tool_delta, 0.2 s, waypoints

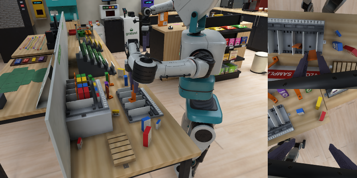R 84 415 1419, 0 100 0, 22 0 98, 128. L -12 519 933, 0 100 -1, 48 0 -88, 31. Base. Camera 706, -1 49 87, 100 3 0

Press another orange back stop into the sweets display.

R500500500500500500500 L511489551501501519469 B500500500
